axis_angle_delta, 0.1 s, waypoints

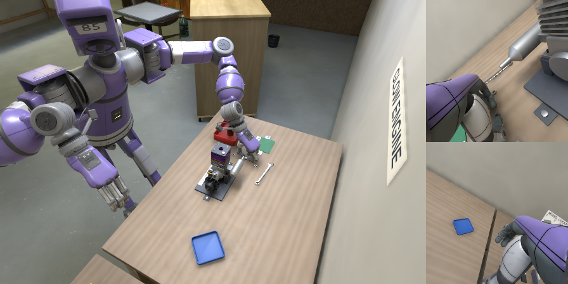R 428 -273 262, 0 0 -100, 100 -1 0, 69, tips 15 5 125, 21 89 125, 4 89 126, -12 89 122. L 520 258 -1, -1 0 -100, -100 4 1, 9, tips 18 -29 107, 18 -65 108, 7 -43 74, -10 -40 66. Base. Camera 876 -425 796, -46 58 -68, 79 61 -1

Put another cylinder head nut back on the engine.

right position: 0.0 -0.1 0.0; rotation: 0.14 -0.49 0.86 0.5; gripper: 7.0; thumb: 0.0 0.0 0.0; index: 0.0 0.0 0.0; middle: 0.0 0.0 0.0; ring: 0.0 -0.1 0.0
left position: -0.1 0.0 -0.2; rotation: 0.11 -0.51 -0.85 0.9; thumb: 0.0 0.0 0.0; index: 0.0 0.0 0.0; middle: 0.0 0.0 0.0; ring: 0.0 0.0 0.0
base: 0.0 0.0 0.1
